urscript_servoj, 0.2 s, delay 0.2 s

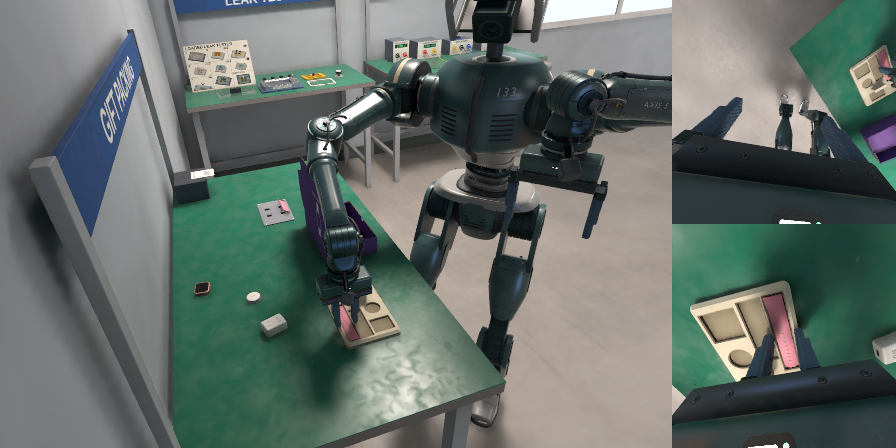R joints 84 15 -112 59 -83 68 -7, 567 -115 26, 0 -1 -100, 77 -63 0, 29. L joints 116 48 -98 98 108 -98 50, 456 229 318, 0 0 -100, 0 -100 0, 110. Torso joints 407. Base. Camera 1157 286 718, -70 -49 -53, -54 84 -6
servoj([1.4743, 0.2609, -1.9461, 1.0300, -1.4443, 1.1889, -0.1215]) # right
rq_move(187) # right
servoj([2.0178, 0.8333, -1.7139, 1.7099, 1.8936, -1.7170, 0.8789]) # left
rq_move(0) # left
set_torso([0.407])
set_base([0.000, 0.000, 0.0000])

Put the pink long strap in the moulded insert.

servoj([1.4903, 0.2732, -1.9430, 1.0499, -1.4407, 1.1999, -0.1172]) # right
rq_move(182) # right
set_base([0.000, 0.000, 0.0003])
